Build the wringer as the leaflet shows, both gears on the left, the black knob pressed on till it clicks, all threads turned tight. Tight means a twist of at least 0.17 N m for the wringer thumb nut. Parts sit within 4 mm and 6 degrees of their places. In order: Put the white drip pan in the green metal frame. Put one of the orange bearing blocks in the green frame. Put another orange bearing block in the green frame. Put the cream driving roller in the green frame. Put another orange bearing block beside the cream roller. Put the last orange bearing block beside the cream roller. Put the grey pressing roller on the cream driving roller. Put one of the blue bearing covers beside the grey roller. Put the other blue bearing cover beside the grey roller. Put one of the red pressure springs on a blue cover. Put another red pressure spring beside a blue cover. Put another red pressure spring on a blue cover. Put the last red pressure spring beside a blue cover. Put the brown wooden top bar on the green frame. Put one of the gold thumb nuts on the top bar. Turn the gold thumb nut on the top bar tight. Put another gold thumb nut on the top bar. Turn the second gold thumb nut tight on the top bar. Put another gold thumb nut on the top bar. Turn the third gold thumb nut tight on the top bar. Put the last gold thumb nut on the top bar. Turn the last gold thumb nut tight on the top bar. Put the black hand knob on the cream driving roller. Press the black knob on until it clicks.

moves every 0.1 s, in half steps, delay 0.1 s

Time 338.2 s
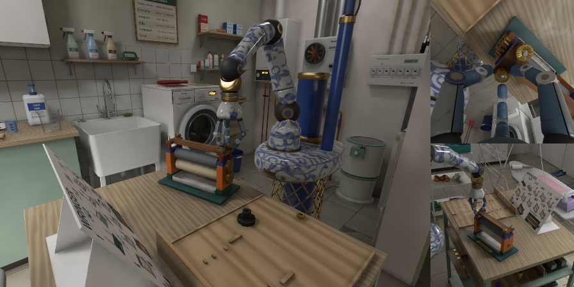C518 R511561446499600500402499522034t500474647i521512646m478512647e552463507

R499500499501384499500
R500500500501384499500e458520529
R500500500500384500500
R500500500500386500500e450526534
R501500499500384500500
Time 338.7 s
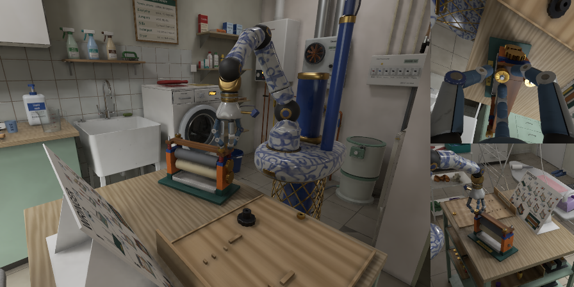C518 R511561446499600501435500424034t500474647i521512646m478512647e541468515

R501500499501384499500
R500500500501386499500e444542529
R501500499500386500500
R500500500500386500500
R503500500500384500500e446550522
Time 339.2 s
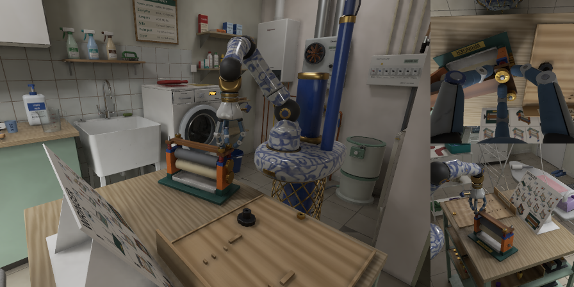C518 R511561446499600501536501407034t500474647i521512647m478512647e527479522

R501500499501384499500
R500500500501384499500
R500500500500392500500
R501500501500432500500
R501500501500476500500
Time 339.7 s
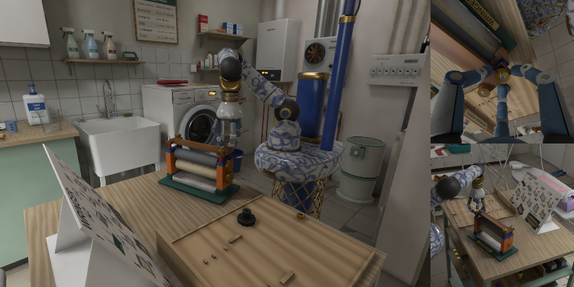C518 R511561446499600501598501482034t500474647i521512647m478512647e516491526

hold
hold
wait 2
R500500500
R500502500e494506500
hold
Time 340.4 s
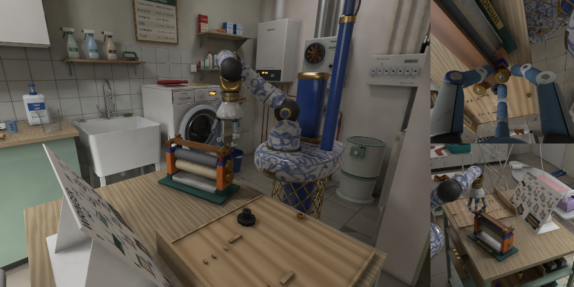C518 R512561446499600501599501485034t500474647i521512647m478512647e516491526

hold
hold
Rt500503500i498499500m503498500
R500498497500502500500t500505500i496498500m505497500
R500498497500506500500t500505500
R500500500500512500500t500505500i496498500m505497500
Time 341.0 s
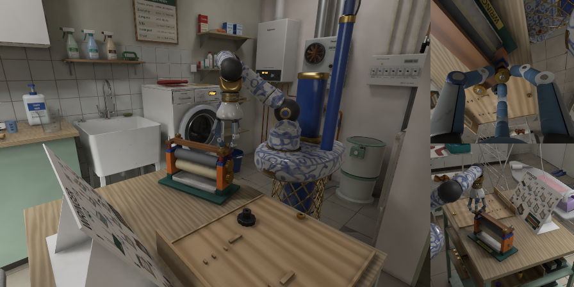C518 R512561445499600501598501482026t500479647i518511647m483510647e516491525

R500500500500528500500t500505500i496498500m505497500
R500500500500548500500t500505500i496497500m505497500
R500500500500578500500t500499500i500500499m503499500
R500500500500604500500t500507496i491495495m509494495e541456488
R500498500500616500500t500514492i483491490m516489489
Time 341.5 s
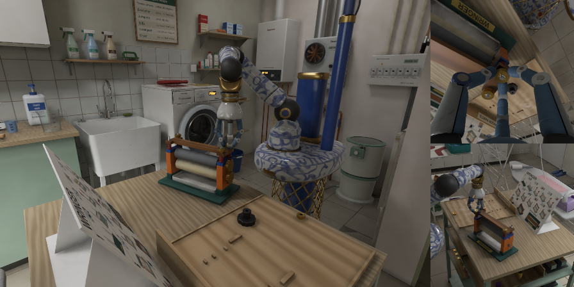C518 R512561445499600501574501433021t500481647i516509646m486510647e522483524

R499498501500616500500t500521489i477487486m522484483e548452481
R499498501501600501500
R499498501500584500500m520484485
R500496500500576500500e536474485
R500496503500574500500t500517492i483489490m517486488
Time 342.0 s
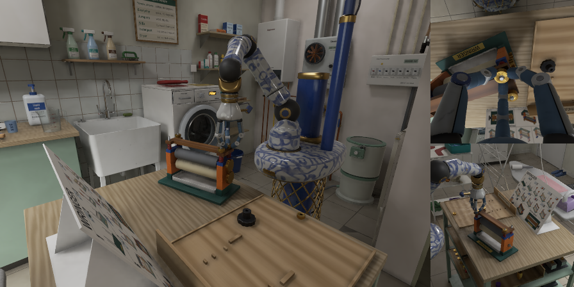C518 R511561446500600501494501400017t500482646i514509645m488509646e534473518

R500496500500564500500t500519490i481488488m519484486
R501496501499552501500t500514494i487491493m513487491
R501496501499546501500t500516492i484490491m515485489e521486491
R501496501500546500500t500514493i487491492m513487490
R500498500500546500500t500516492i484490490m515485488
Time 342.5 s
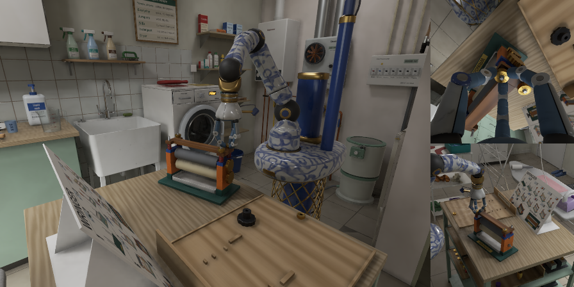C518 R511561446500600501446501416018t500482646i515508646m487509646e540468515

R500498500500546500500t500515493i486491492m513486490
R501496501500548500500t500517492i483491491m514484489
R501496501500546500500t500518491i481490489m516483487
R503498500500546500500t500520489i478489487m518481485e516492488
R501498499500544500500
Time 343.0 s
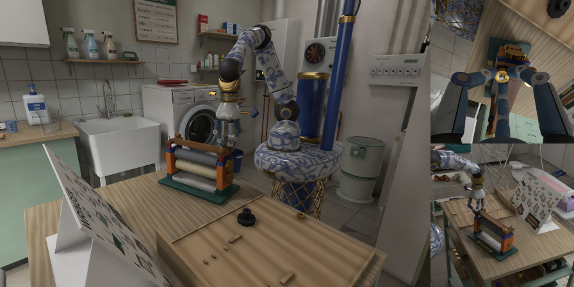C518 R511561446500600501415500447018t500482646i516507646m488509646e546465511

R501496499500534500500i477490487
R503496497500524500500i476491486m517480485
R503498497500518500500i475492486m517483486
R501498496500516500500
R501498496500516500500
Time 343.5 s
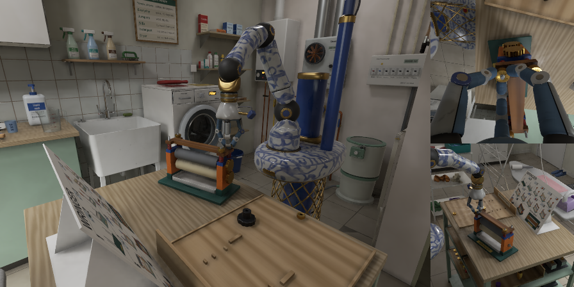C518 R511561447500600501405500467017t500482646i517506646m487506645e548464509

R500500500500500500500
hold
Rt500519490i474492485m517486487
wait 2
Rt500517491i477491487m516488489
Rt500508497i489497495m508494496
Rt500499500i500500501m500500501
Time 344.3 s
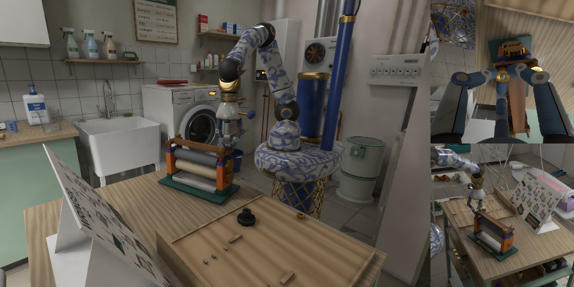C518 R511561447500600501406500467018t500482646i518506646m487505645e549464509

Ri501501500m499500500
Rt500498500i501501500m498500500
R501500499t500498499i501501499m498500499
Rt500497499i503502499m497501499
Rt500493500i504505500m492506500
Rt500495500m492507500
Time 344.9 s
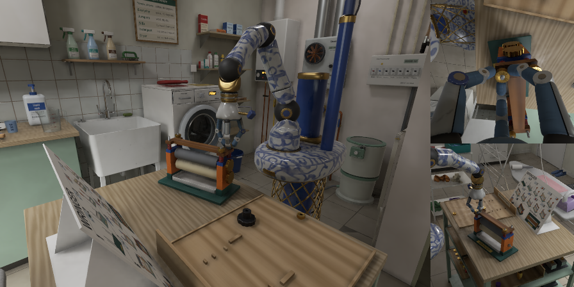C518 R511561446500600501406500467026t500478646i521508646m484507645e549464509

Rt500497501m494505501
Ri500502500m498502501
hold
R500498500
R500488500500498500500
R503476497
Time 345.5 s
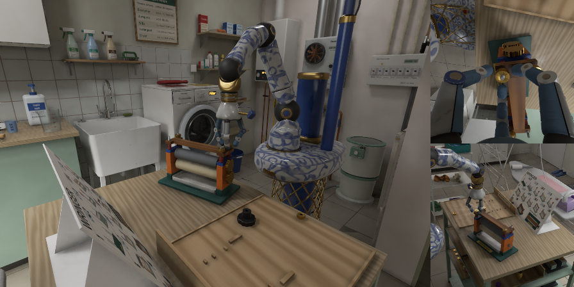C518 R511561446500600501406500467036t500474647i523513646m477513647e549464509

R516468488500490500500
R532464475500480500500
R550476460500470500500
R566500448500462500500e490504487
R573532441500456500500e465514478
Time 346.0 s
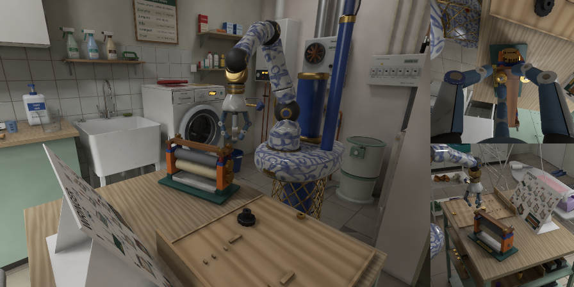C518 R519554440499600501413500451036t500474647i523513646m477513647e552463507

R579558438499452499500e447522462
R582574435499450499500e442528445
R583578434499450499500e443536430
R583578434500450500500e451542417
R583578434500452500500e459548409
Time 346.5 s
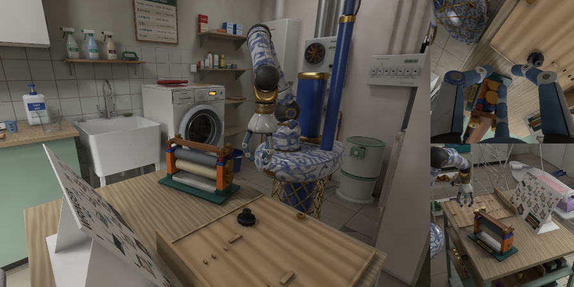C518 R541571422499600501443501418036t500474647i523513646m477513647e538471490

R579574438499454499500e471550409
R573568443497456500500e482550412
R562560452497462500500
R552552459499470499500
R539540468499476499500
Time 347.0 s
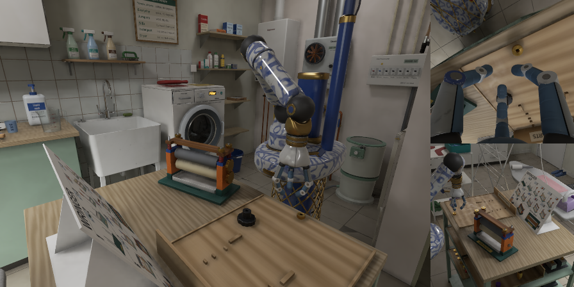C518 R560589407499600501480501402036t500474647i523513646m477513647e534484467

R529530475497482500500
R517518486497490500500
R506506494500496500500
R500500500
hold
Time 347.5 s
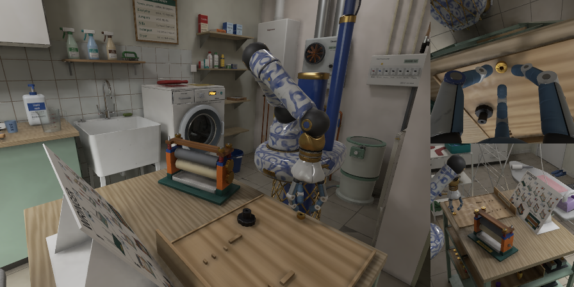C518 R565595402499600501491501400036t500474647i523513646m477513647e535488462

hold
R499508501
R499524501
R500530500497500500500
R500530500
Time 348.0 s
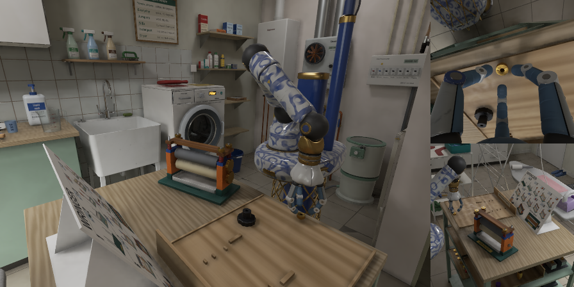C518 R565599402499600500491500400036t500474647i523513646m477513647e534490460

R499526501
R499520501
R500510500
hold
R501500501
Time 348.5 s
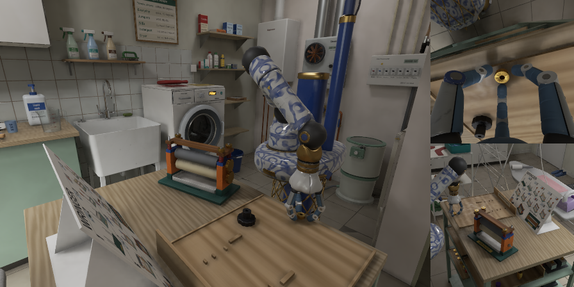C518 R565604402499600500491500400036t500474647i523513646m477513647e534491458

hold
R500500500t500502500i499500500m501500500
Rt500505500i496498500m505498500
Rt500505500
Rt500505500i496498500m504497500
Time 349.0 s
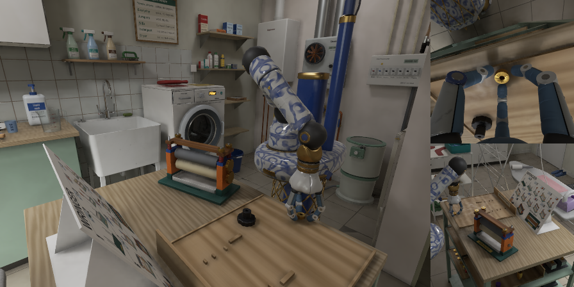C518 R565604402499600500491500400030t500478647i520512646m480512647e534491458

Rt500505500i496498500m504497500
Rt500505500i496498500m504497500
Rt500505500i496498500m505497500
Rt500501500i500499500m502499500
Rt500504498i495497498m505497497
Rt500508496i490494495m510494494
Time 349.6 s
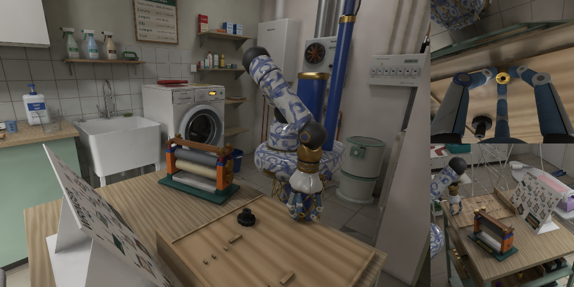C518 R565604402499600500491500400021t500482647i517510647m484509648e534491458

Rt500510496i488493494m511494494
Rt500508496i490494495m509495495
hold
hold
R494480503500496500500e491496511
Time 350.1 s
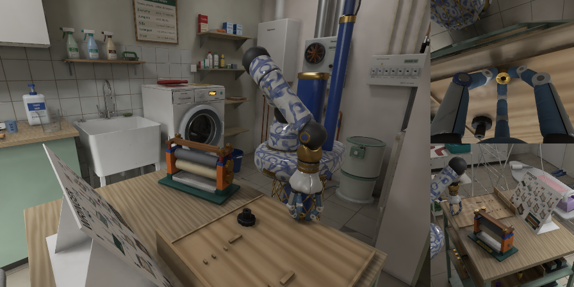C518 R565604402499600500491500400019t500483646i516509647m485508646e534491458

R487462507500492500500
R470452518500484500500
R453448529500474500500i489494494m510495495
R437440536501466499500t500508496i488493494m511494495
R427432542503460500500t500509496i487493493m512494494e470478584
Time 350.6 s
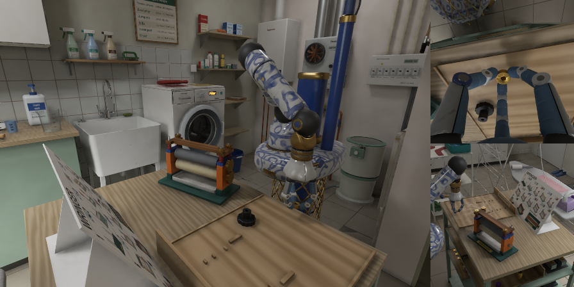C518 R557593407499600499506500400019t500483646i516509646m485508646e529485472

R420426547501456501500t500510495i487492492m513493493e471480594
R414420549501454501500e475482596
R413418551501454499500i487492493e480488594
R414418549501452499500e481496590
R413420548501452501500e484502582
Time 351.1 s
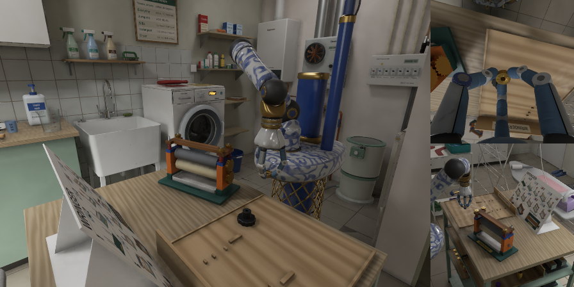C518 R536572420500600500546500411018t500484646i515509646m485508646e523481497

R411420549501452501500e484506573
R410422551503452500500e485514568
R407430553503450500500e482520559
R400454557501446501500e473532556
R390478561500442500500
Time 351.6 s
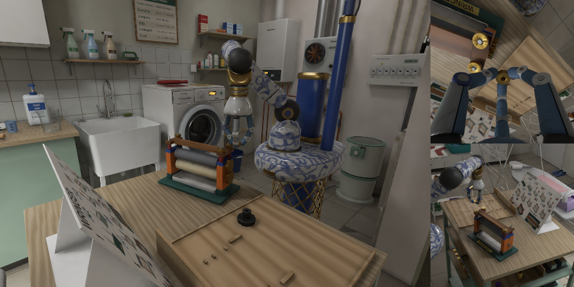C518 R512552434499600501581501441018t500484646i516509646m485508646e518486516

R386494563500440500500
R387502564501438501500
R387504564501438501500m514494493
R387506564501438501500e473552524
R390506561501442501500e474550516
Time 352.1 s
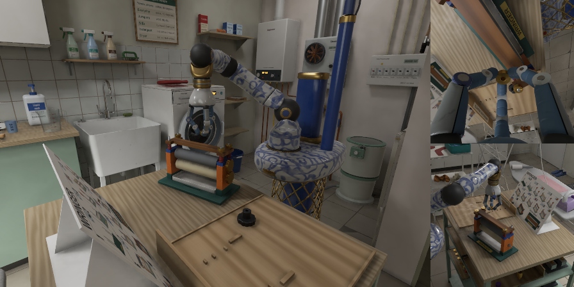C518 R482550452500600501600500494018t500484646i516509646m485508646e511499527

R398506556501446501500e479540509
R411508549501452501500e483532502
R424510542501458501500e486528497
R441512531501468501500
R457514522500478503500
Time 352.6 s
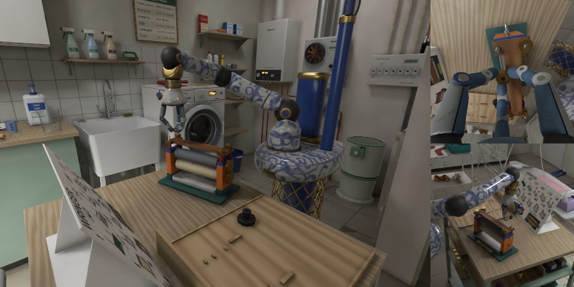C518 R459552465501600501593499538018t500484646i516509646m485508646e506507527

R476510512500488503500
hold
hold
R500500500501500501500
hold
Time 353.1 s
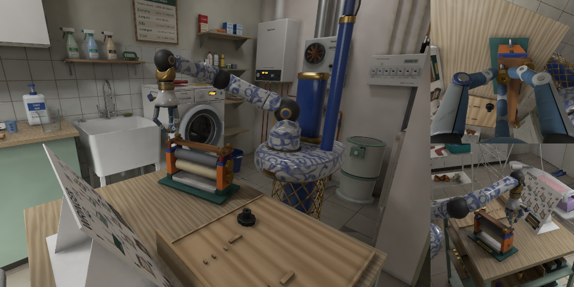C518 R454553468499600501589500545018t500484646i516509646m485508646e506508528

R499504499500500497500
R497508497
R496512499500500497500
R499510499
R499510499
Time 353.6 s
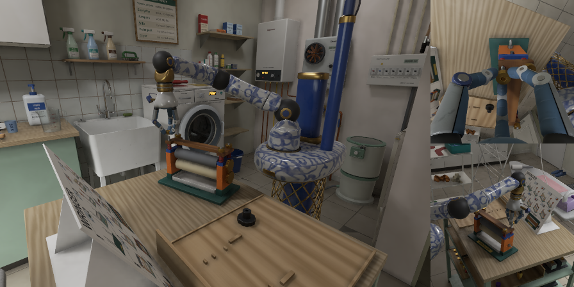C518 R454555468501600501589498545018t500484646i516509646m485508646e505510527

R500512500
R500512500
R500510500499500499500
R500512500
R500512500
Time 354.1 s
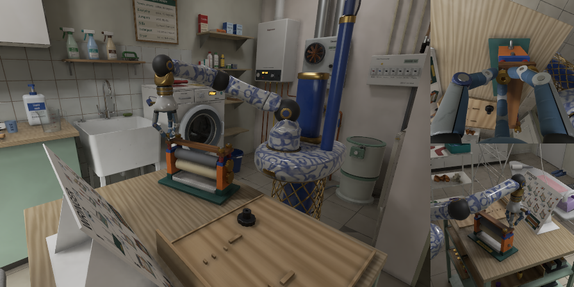C518 R454558467502600501589498545018t500484646i516509646m485508646e504511527

R500510500
R500508500
hold
hold
R501500501501518504500t500510496i486490492m515494492e501500507
